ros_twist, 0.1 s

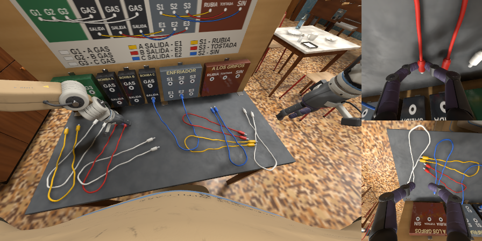R 345 -366 241, 20 3 -98, -17 99 0, 27, tips 0 -22 146, 0 22 146. L 461 304 20, 34 -4 -94, 14 99 0, 9, tips 0 13 145, 0 -13 146. Base. Head 0 54. Camera 93 0 568, 58 0 -81, 0 -100 0

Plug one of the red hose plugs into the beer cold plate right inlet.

right_twist: {linear: {x: 0.000, y: 0.000, z: 0.000}, angular: {x: 0.00, y: 0.00, z: 0.00}}
right_gripper: {position: 0.027}
right_thumb: {thumb_x: 0.000, thumb_y: 0.000, thumb_z: 0.000}
right_index: {index_x: 0.000, index_y: 0.000, index_z: 0.000}
left_twist: {linear: {x: 0.000, y: -0.051, z: 0.141}, angular: {x: 0.00, y: -0.01, z: 0.42}}
left_gripper: {position: 0.000}
left_thumb: {thumb_x: 0.000, thumb_y: 0.040, thumb_z: 0.030}
left_index: {index_x: 0.000, index_y: -0.048, index_z: 0.052}
cmd_vel: {linear: {x: 0.000, y: 0.000}, angular: {z: 0.00}}
head: {pan: 0.00, tilt: 0.00}
